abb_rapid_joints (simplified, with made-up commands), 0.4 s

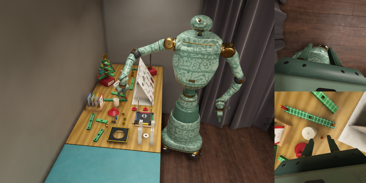R joints 25 72 -44 76 -140 90 108, 331 -600 890, -16 -17 -97, -74 67 0, 45. L joints -6 37 -73 66 13 -46 -2, 26 339 580, -4 19 -98, 100 2 -4, 54. Torso joints 437. Base. Camera 1725 -37 1954, -79 -23 -56, -28 96 0
T_ROB_R: MoveAbsJ [24.7,71.5,-43.7,76.2,-139.9,89.9,108.4], v10, fine, tool0;
T_ROB_R: g_MoveTo 45.1;
T_ROB_L: MoveAbsJ [-6.1,36.5,-73.2,65.7,13.3,-46.1,-1.9], v10, fine, tool0;
T_ROB_L: g_MoveTo 53.8;
Set_torso [436.7];
Set_base [0.0,0.0,0.0];

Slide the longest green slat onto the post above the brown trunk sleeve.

T_ROB_R: MoveAbsJ [18.7,76.0,-44.1,81.2,-136.8,79.8,100.0], v60, fine, tool0;
Set_base [-0.2,0.0,0.0];
